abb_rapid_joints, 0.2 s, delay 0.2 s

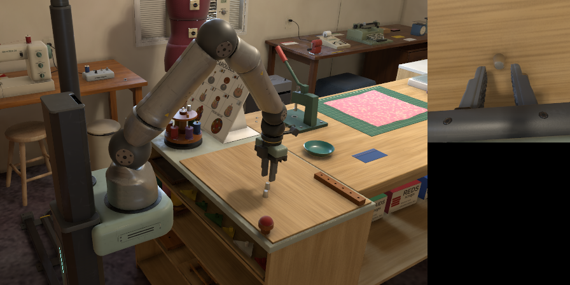R joints 37 32 34 117 -28 39 15, 485 -67 60, 0 0 -100, 1 -100 0, 29. Torso joints 565. Base. Camera -342 -1039 786, 48 76 -44, 85 -52 3
MoveAbsJ [36.9,32.1,34.4,116.8,-28.1,39.3,15.4], vmax, fine, tool0;
g_MoveTo 28.9;
Set_torso [565.2];
Set_base [0.0,0.0,0.0];

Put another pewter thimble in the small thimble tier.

MoveAbsJ [36.3,32.7,33.8,116.8,-28.7,38.6,15.9], vmax, fine, tool0;
Set_base [0.0,0.2,0.0];
